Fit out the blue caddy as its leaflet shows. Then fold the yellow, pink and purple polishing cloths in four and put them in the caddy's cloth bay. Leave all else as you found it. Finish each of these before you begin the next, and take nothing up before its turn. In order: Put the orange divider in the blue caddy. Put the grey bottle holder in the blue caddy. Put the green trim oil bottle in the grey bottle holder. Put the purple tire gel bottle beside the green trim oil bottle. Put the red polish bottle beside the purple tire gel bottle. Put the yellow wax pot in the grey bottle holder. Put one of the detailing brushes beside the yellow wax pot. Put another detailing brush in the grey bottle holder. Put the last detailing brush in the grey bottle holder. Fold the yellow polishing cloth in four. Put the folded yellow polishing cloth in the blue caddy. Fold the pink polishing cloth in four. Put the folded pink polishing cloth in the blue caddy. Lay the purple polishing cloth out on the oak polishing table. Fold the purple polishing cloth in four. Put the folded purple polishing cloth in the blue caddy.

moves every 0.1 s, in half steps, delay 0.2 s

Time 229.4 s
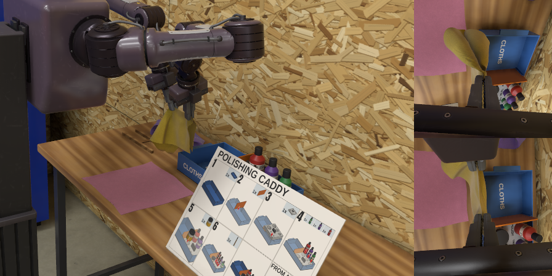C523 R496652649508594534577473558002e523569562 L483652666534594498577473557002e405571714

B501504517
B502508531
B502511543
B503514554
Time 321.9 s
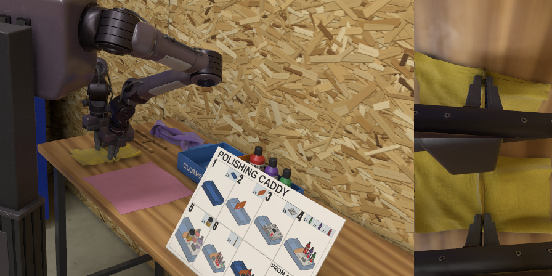C523 R431709685481595525580500560003e505608638 L418709703504600495580500560006e347610709

L500496498
R498494498 L500494498
R498494498 L500492498
R500492498 L498492498
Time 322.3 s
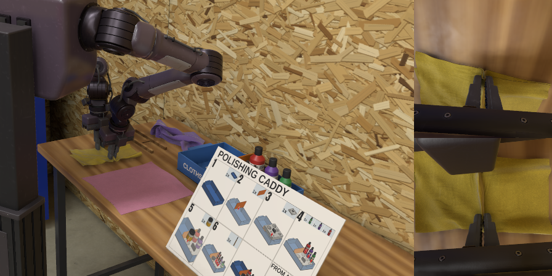C523 R431708685481595525580500560003e505608638 L418709703504600495580500560006e347610709

R498490498 L498492498
R498490498 L498490500
R498490498 L498490500
R500488500 L498488498
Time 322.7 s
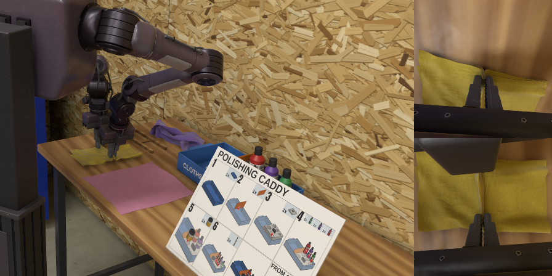C523 R431707685481595525580500560003e505607638 L418707703504600495580500560006e347609709

R500486500 L498486498
R498486498 L498486498
R497488496 L500486498
R498488498 L500486498
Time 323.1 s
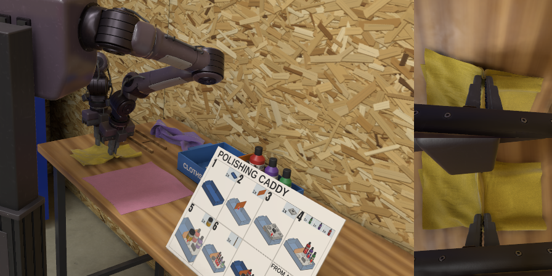C523 R431704686481595525580500560003e506606637 L418704703504600495580500560006e346608710

R500490498 L498492498
R500496498
hold
hold
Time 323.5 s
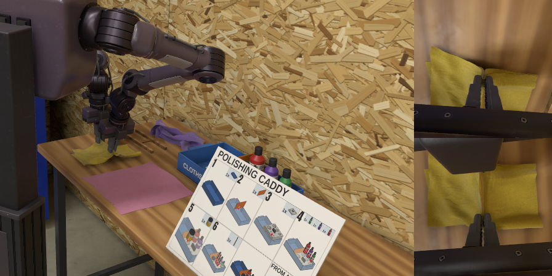C523 R431702685481595525580500560003e507606637 L418703703504600495580500560006e346607710

R498494498 L498494498
R498488498 L498488498
R500482498 L500482498498500500500
R500478498 L500478498
R500472498498500498500 L498470498
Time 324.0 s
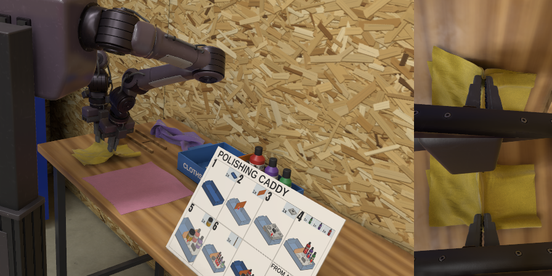C523 R431701685481595525580500560003e507605637 L417701703504600495580500560006e346606710

R498468498e502480512 L498466498500500498500
R496466499 L498464498e501470510
R498466498 L498464500e504462512
R500464500 L498464500498500500500e501466510
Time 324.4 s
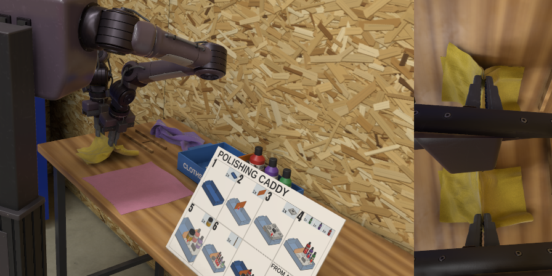C523 R431694685482595524580500560003e508601638 L418694703505600494580500560006e345602712

R500464500498500498500 L498464498498500498500e499468508
R500462500497498496500 L500462500e497464508
R498460500499500496500 L500458500499500496500e495468507
R498456500499500496500 L498456500499500496500e489474506
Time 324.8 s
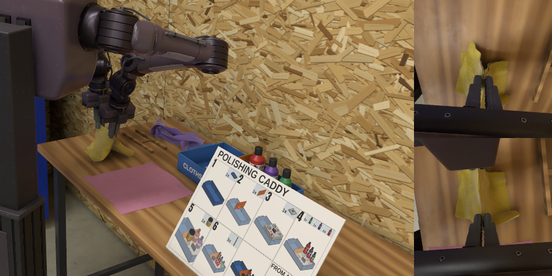C523 R431686686483596523580500560003e508597640 L418686703506600493580500560006e344594714

R500454502499500494500 L498454502499500496500e489466506
R501454504499500492500 L501454504499500494500e491458505
R501454504501500494500 L501454504499500494500
R500460502501500494500 L501460504499500494500
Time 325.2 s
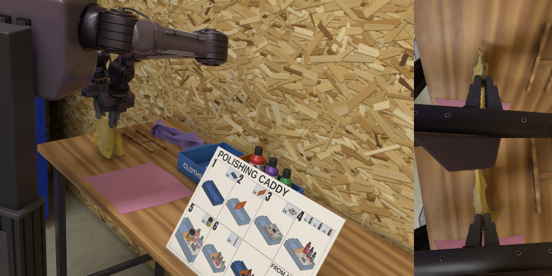C523 R431677686486596523580497560003e507592643 L418677704509599493580497560006e341586715

R500466502 L500466502
R498474502499500496500e492478515 L500474500500500498500
R500482500e492474513 L500482500500500498500
L500490500
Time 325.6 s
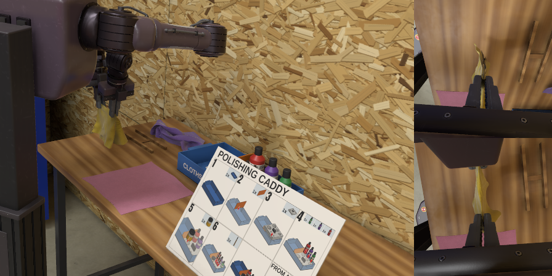C523 R432668687490597523580494560003e506587646 L418669705513599492580494560006e338583715

hold
hold
hold
hold
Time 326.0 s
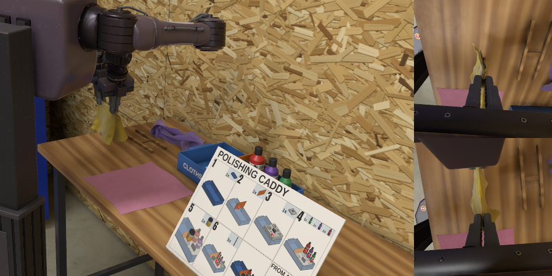C523 R432667688491597523579493560003e505585647 L418667705513599492579494560006e338582715

hold
hold
hold
hold
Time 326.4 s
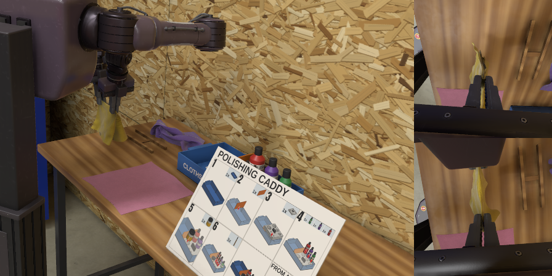C523 R432667688491597523579493560003e506585647 L418667705513599492579494560006e338582715

hold
hold
hold
B500500499
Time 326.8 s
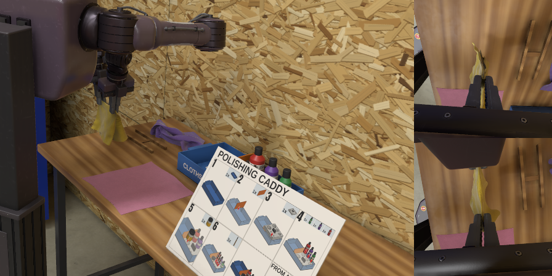C523 R432667688491597523579493560003e506585647 L418667705513599492579494560006e338582715

B499498492
B499494479
L501498496502500500500 B498491465
B497488452
B495485442
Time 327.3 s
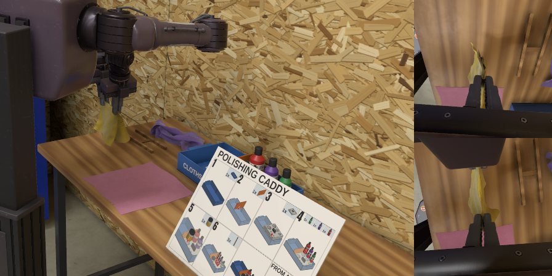C523 R438667684492597524583493556003e510585639 L425667702513599492583493556006e346582717

B495483435
B494483430
R497498497 B494482428
B494482429
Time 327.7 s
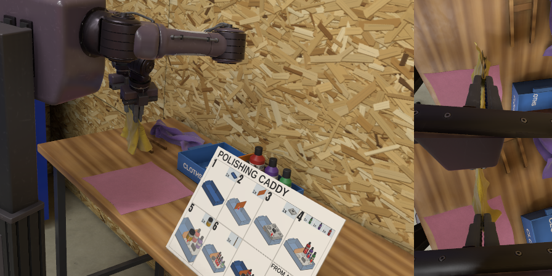C523 R459667667497597525592493538003e520585609 L451667688511599490592494538006e375582718

B495483432
B495485438
B496487447
B497490459
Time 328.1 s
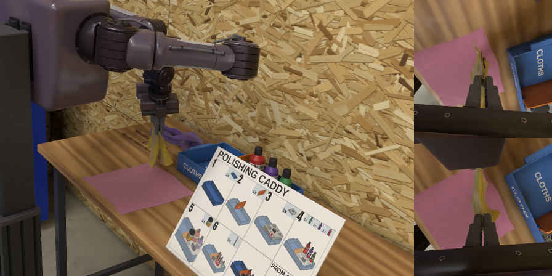C523 R477667645502597525598493518003e524585576 L473667667509599488598494518006e405582713

B498493471
B499496485
hold
hold
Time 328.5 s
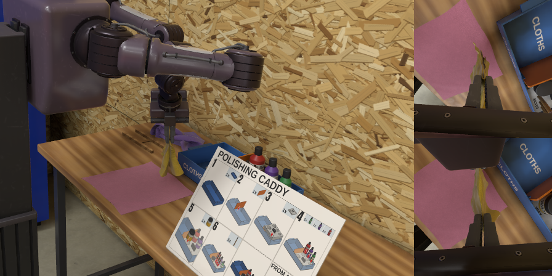C523 R483667634504597525599493509003e523585561 L481667656507599487599494508006e418582709

hold
hold
hold
hold
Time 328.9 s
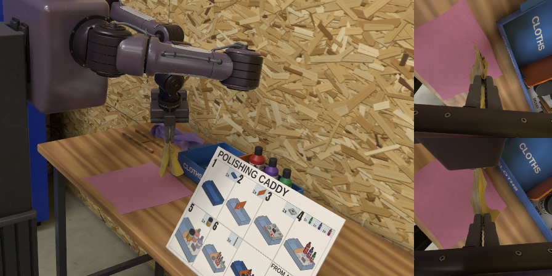C523 R483667635504597525599493509003e523585561 L481667657508599487599493509006e418582709

hold
hold
R505496506499496498500 L502496506499496498500
R515492511499490498500 L508492509499490498500
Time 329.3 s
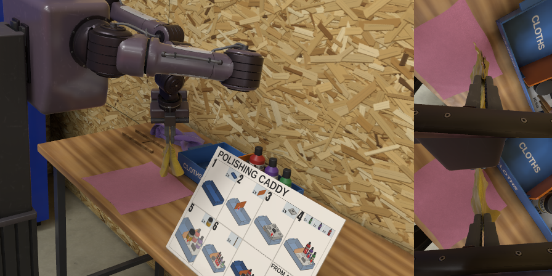C523 R483667635504597525599493509003e523585561 L481667657508599487599493509006e418582709

R524488516499486498500 L513490513499484498500
R535486520499482496500 L518486516499480496500
R545484525498476494500 L525484521498476494500
R551484533496472493500 L530486527496472493500
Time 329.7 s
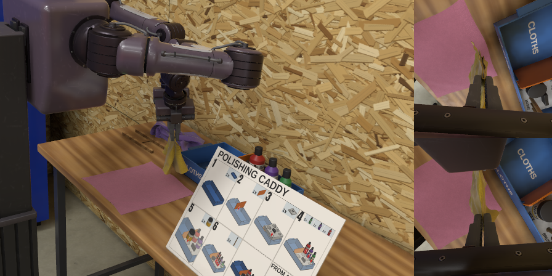C523 R489665639504597524598492519003e524584561 L484665660511598487598492520006e417582709

R555486538496470493500 L533488530496470493500
R554490541496470493500 L536490530496470493500
R556494542498472491500e495482528 L537492529496470493500
R559496542498474491500 L540496532498472491500
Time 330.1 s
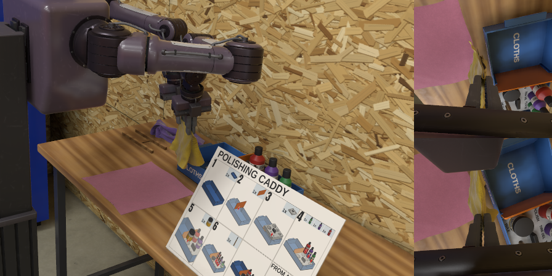C523 R501662647503598522590488541003e523581564 L492662666519597487590488541006e415583710

R559496540499478493500 L544496534499478493500
R557496541501482494500 L547498534499484496500
R560498541501488494500 L551498536499490496500
R560498541499494496500 L555498538502494496500e532496482
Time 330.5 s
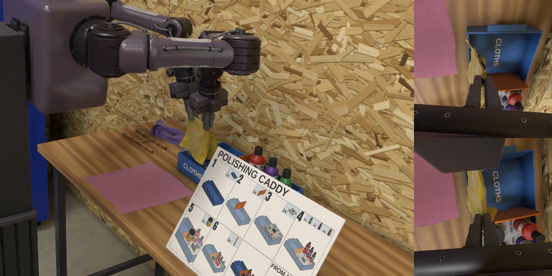C523 R514662657504598521581484556003e522578571 L502662674526596490581484557006e417584709

R557500541500496497500 L556500539502496496500e539490478
R556500539503498497500 L556500539
R553502536503500497500 L552502538502500496500
R548504533502500496500 L548502533
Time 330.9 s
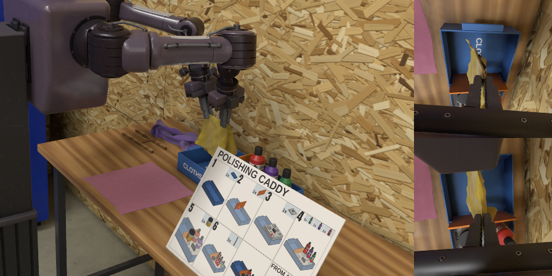C523 R528662666505597522579482559003e520578579 L515662683528596491579483559006e424582705

R540508529502500496500e482504544 L541508531503500497500
R536510527e480504545 L536510527503500497500
R529516520503500497500 L528516521
R520522515 L520520515502500499500
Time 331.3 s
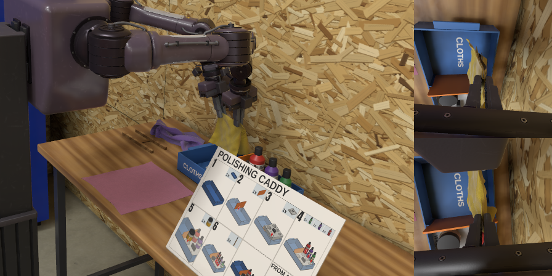C523 R537664673507597523578481559003e517578585 L524664690530595492579480559006e430583701

R513526510 L512526508503500497500
R508528506500500497500 L507530505
R503534500 L501534504
R500536500503500497500 L500534500500500497500
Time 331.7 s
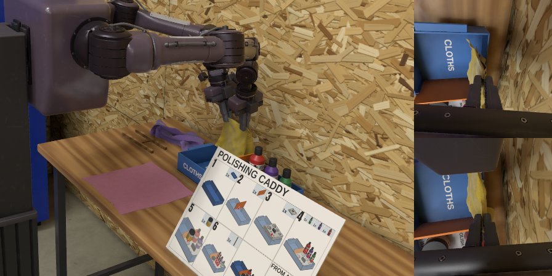C523 R542669676508597524578479559003e514581591 L529670693531595493578479558005e434585696

R499530498 L499530498
R497524497 L497524500
R497518497 L496518498
R497512497 L496514498
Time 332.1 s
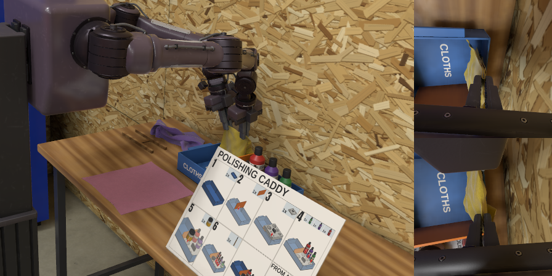C523 R543677677509596525578478558003e513586592 L530677694532595494578478558005e436590694

R499504498
hold
hold
hold
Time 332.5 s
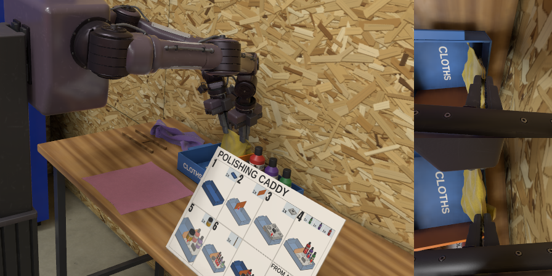C523 R543679677509596525578478558003e513587593 L530679694532595494578478558005e436591694

hold
hold
R496498495 L495498497
hold
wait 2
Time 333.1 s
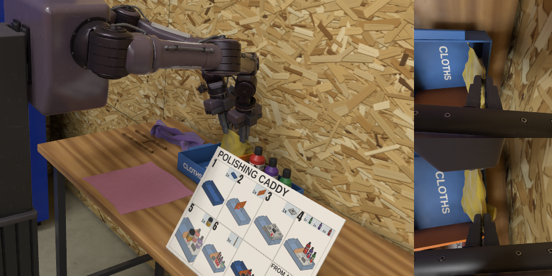C523 R543679677509596525578478558003e513587592 L530679694532595494578478558005e436591694

R493498495 L493498495
R491500492500500497500 L489500493502500499500
R487502490 L485504492
R484504487502500496500 L484504490502500496500
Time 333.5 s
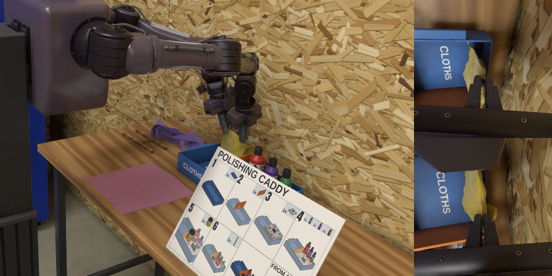C523 R542680676510596525578477558003e514587591 L529680693532595494578477558005e435591695

R480506485 L481506487502500496500
R477508485503500497500 L477508485502498496500
R477510485505500496500 L476510484502500496500
R479512484503500495500 L477510485503500495500
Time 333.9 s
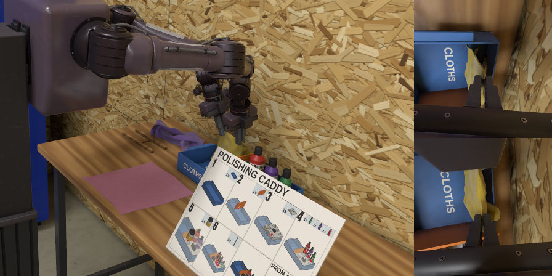C523 R538681674512596526577474558003e516588587 L526681691535594496577474558005e430593699

R479514484502500496500 L480512485505500496500e491506505
R480516485502500496500 L480516485503500497500e490504503
R482518484503500495500 L480518485503500495500
R480520485505500496500 L479520487503500495500
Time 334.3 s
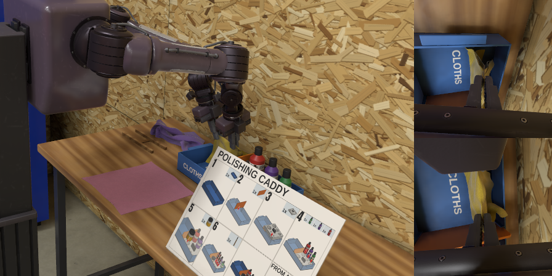C523 R534684671515595528577470557003e518589582 L521684688538593498576470557004e426594702

R481518487505500496500 L481518487502500496500
R483520486503500495500 L481520487503500497490
R482520484 L482522484505500496500
R482522484502500496500 L483520486503500495500
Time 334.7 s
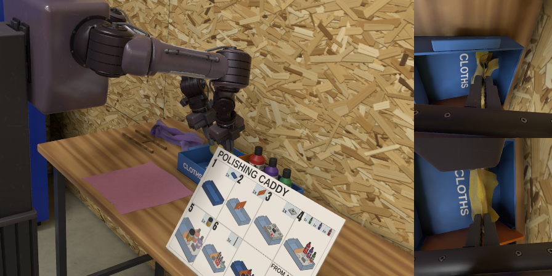C523 R530689668519593531575466556003e519592579 L517689685540592500575467557004e422597704

R481522487503500495500 L481522487502500496500
R481520487505500496500 L481522487502500496500
R481520487503500497500 L481520487503500495500
R483520486502500496500 L481520487
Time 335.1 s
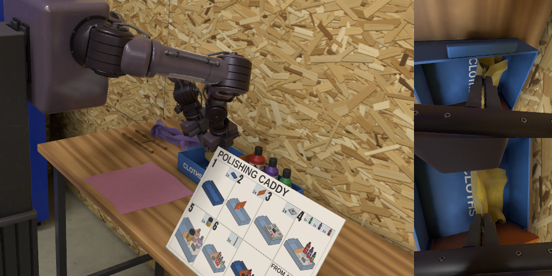C523 R526694665521592533575463555003e519595576 L514694683543590502574463556004e419600705

R483518486502500496500 L483518488503500497500
R484518487503500497500e499506498 L483518486503500497500
R485518489503498497500 L484518487503500497500
R485516489503498497500 L485516489502500496500
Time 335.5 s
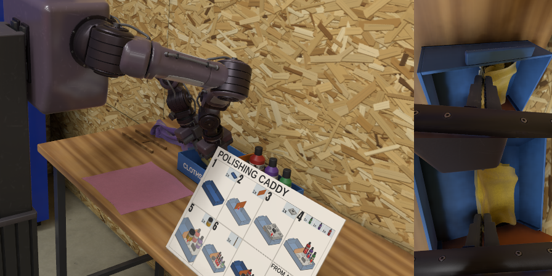C523 R523699663524591534574460555003e519597574 L510699680545589504573460555004e417602705

R484516487502500496500 L484516490502500496500
R485516489502500496500 L484516490502500496500
R487514490503500497500 L487514490503500497500
R488512492 L490512491
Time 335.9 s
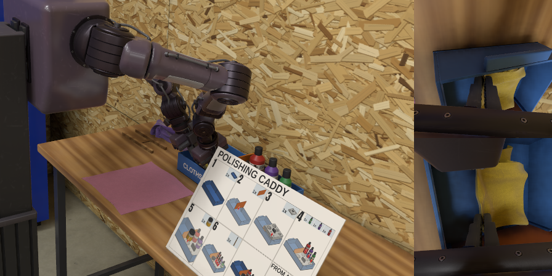C523 R520703660526590536572458555003e519599573 L507703678548588505572457555004e415605705

R492508494502500499500 L491508492502500499500
R493506495 L493504495e504498499
L496502498
hold
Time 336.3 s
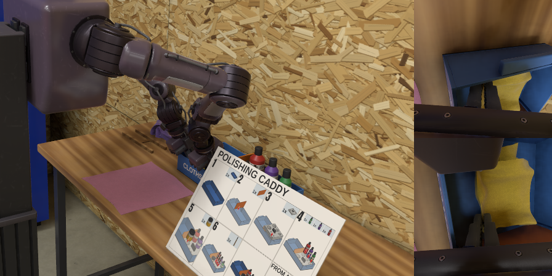C523 R519705659526589537572456554003e519600573 L505705676548587506572456554004e414606705

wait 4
L500498500
R500498500
hold
hold
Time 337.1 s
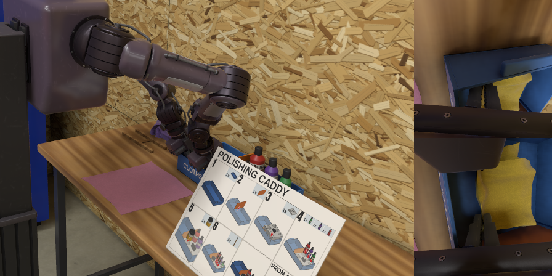C523 R518706659526589537572456554003e519600572 L506705676548587506572456554004e415605705

hold
R499498498500500500512 L499500498500500500511
hold
hold
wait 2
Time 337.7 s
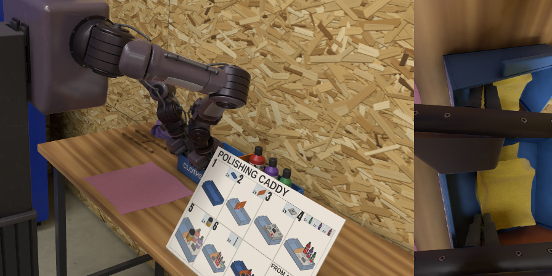C523 R519705659526589537572457554011e519600573 L506706676548587506572457554011e415605705

hold
R496498498 L497496500
R496496498498500501500 L496494498498500501500
R496494495497500503500 L497492497497500503500
R496490495497500505500 L497490497497500505500
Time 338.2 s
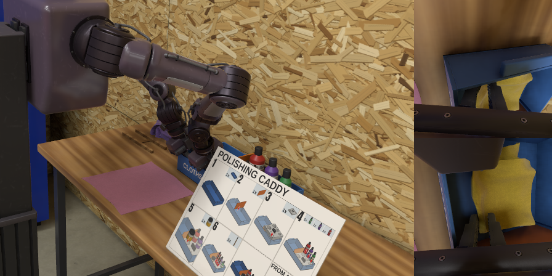C523 R518705659526589537572457554015e519600573 L506705677548588506572457554015e415605705

R495486497494500508500 L495488497495502507500
R495482497492500509500 L493484495492502509500
R492478494492500509500 L491478495492500512500
R491474492492500512500 L491474495492500512500
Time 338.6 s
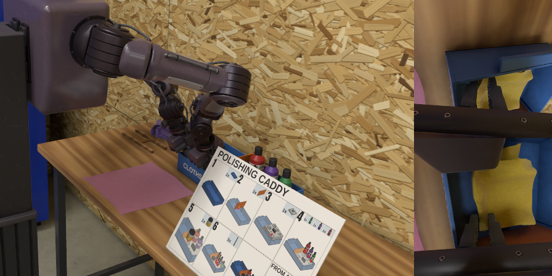C523 R517703659521592532574464556015e519599573 L505703676543590502575463556015e415604706

R490470491492500512500 L489470493492500512500
R491462489491500510500 L488462495492500512500
R490456488491500510504e504474507 L483456496492500512504
R490452488492500512500e505470503 L482452497492500509500
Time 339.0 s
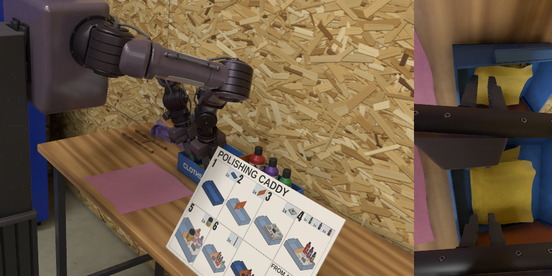C523 R516696657513596526577474558015e520595573 L503696675535594496577474558015e416600706

R489450486493500511507 L477448498492500509507
R487446485495500507500 L474446500494500508500
R489448486495500504500 L475450505497500505510
R490458488495500504503 L478458505498500504500e492474509
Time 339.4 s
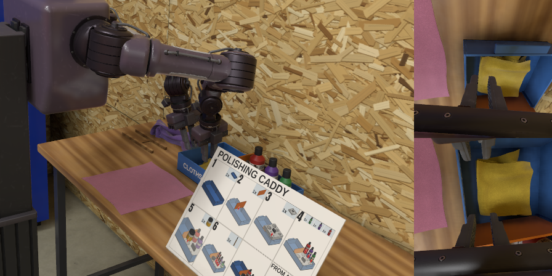C523 R514685654505597522579482559022e521589571 L498685675528595490579483559022e414595709

R491468492497500503504 L480468504498500504500
R492478494 L485476504
R495486497 L488486502
R496492498 L494492499
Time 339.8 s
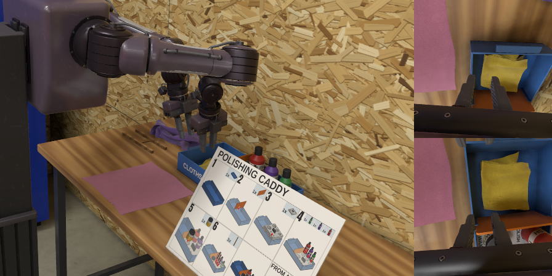C523 R512678652504598519579485559026e522585570 L494678676526596489579485559025e411590712

hold
hold
hold
R492500491498496501500 L495500497500506500500
R483502483498492501503 L491502495500510503503
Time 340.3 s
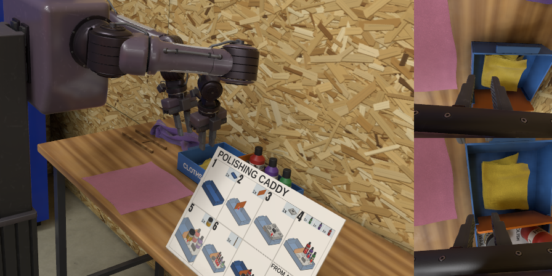C523 R512677652504598519579485559026e522585570 L494677676526596489579485559025e410590712

R475502476498488501500 L488504495501514504500
R470504470498484501504 L484506493503520503505
R461506462496478501500 L478508492504526505500
R453508456494474502500e503498487 L475510492504530507506
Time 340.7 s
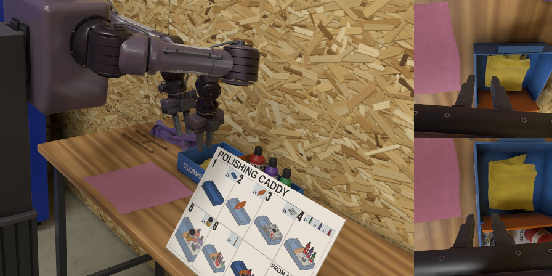C523 R508677649502598518576487564028e522585568 L492678676523596488583487554025e411590712

R452508454494474502500e503496487 L475510492504532507500
R452506454496474501504e503496487 L478510492502532506500
R450508458496472501500 L480512491502532506500
R448510462496470501500 L481512490504532505504
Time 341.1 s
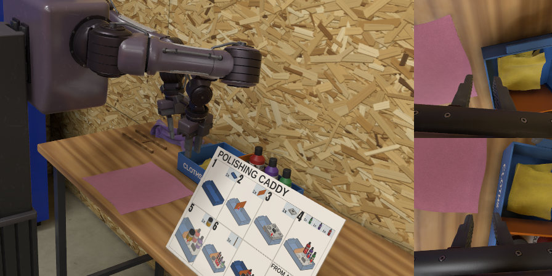C523 R498679639497599514561490579034e523584564 L487680674515598486595490530031e412589711

R448514468494470499500 L484512487504532505500
R446516472494470499503 L487514485504530505500
R444514479496468498500 L490516485505530503500
R445516483496468498500 L492518484505530503503
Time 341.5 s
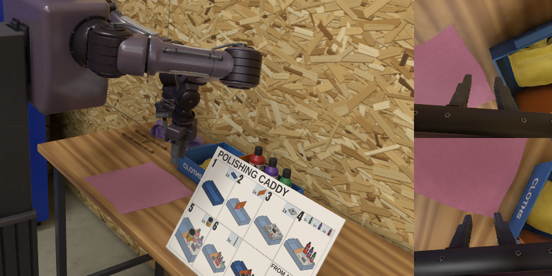C523 R487682632494599510541494591037e523586565 L484683672507599485600493506035e416588709

R443518485496468498500 L494516484505530503500
R442518483496468498503 L496516483504530502500e532496482
R443516485496468495500 L495516481506530501500
R443516485496466495500e484506550 L493516482506530501500
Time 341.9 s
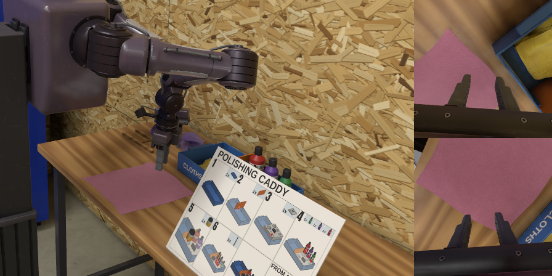C523 R474686628494600505518496598040e521589573 L482688669502599488598496482038e422588706

R442518486497466497500 L494518484504530502500
R444520489497468497500 L497518484504530502503
R448522491497468497500 L497520484506530501500
R451524494499468498500 L498522486504530499500
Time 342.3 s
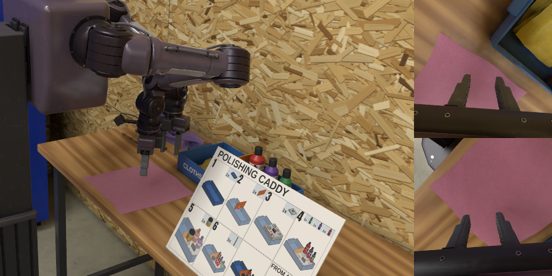C523 R462690625496600501491499600040e516592584 L482692665498600492592498460038e427588702

R451526497499468498500 L498524486504530499500
R453528503500468497500 L500526487506530498500
R454530504500468497500 L500526487505528496500
R454528504502468499500 L500526487503528497500
